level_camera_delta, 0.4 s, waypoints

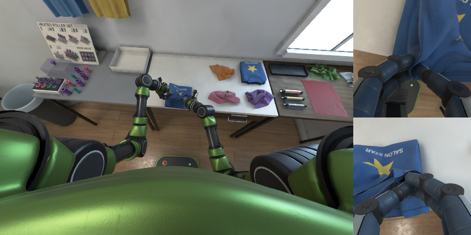R 95 705 463, 4 66 75, 98 11 -14, 0, tips 0 -4 143, 12 -1 144, -12 6 148. L -71 710 478, 17 97 15, 98 -19 10, 0, tips 0 8 146, 12 -5 147, -12 -4 148. Base. Head 3 66. Camera 1600, 0 91 41, 100 0 0

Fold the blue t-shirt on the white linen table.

R499456515470504504500t500522487i500486492m500478488 L498455506511496506500t500473484i500522488m500523487 B500500500
